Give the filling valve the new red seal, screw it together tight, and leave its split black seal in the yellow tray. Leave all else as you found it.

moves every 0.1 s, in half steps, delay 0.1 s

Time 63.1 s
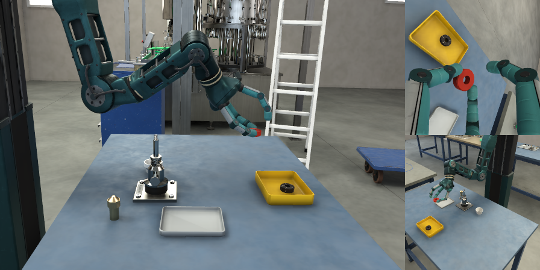C516 R537557463573566482517457411043t500473652i530517653m476514653e442543469

R516486516502500497500
hold
hold
hold
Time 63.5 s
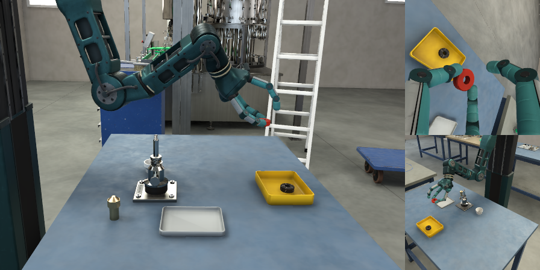C516 R541554466574565483516458411043t500473652i530517653m476514653e444542470

hold
B495500500
B485500500
B474500500
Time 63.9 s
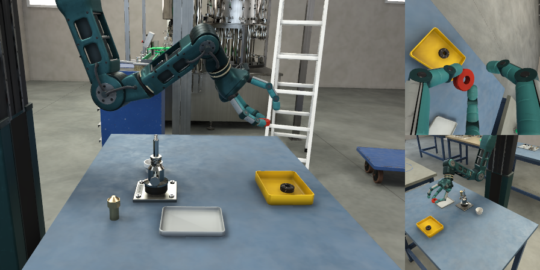C516 R540555466574565483516458411043t500473652i530517653m476514653e441542469

B464500500
B455500500
B447500500
B441500500
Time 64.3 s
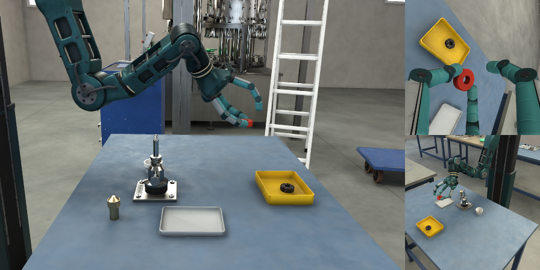C516 R523555464574565483516458411043t500473652i530517653m476514653e423542467

B436500500
B433500500
B431500500
B431500500
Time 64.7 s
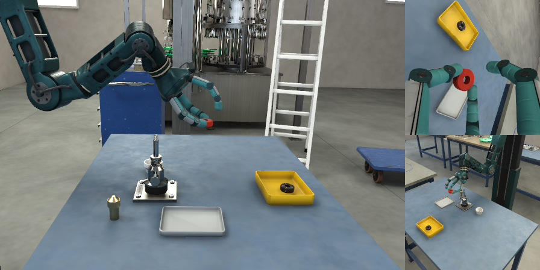C516 R496555460574565483516458411043t500473652i530517653m476514653e396542463

B433500500
B436500499
B442500499
B448500500
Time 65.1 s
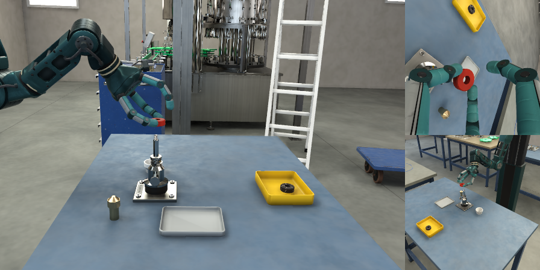C516 R468554457574564483516458411043t500473652i530517653m476514653e368542460

B457500500
B466500500
B476500500
B486500500
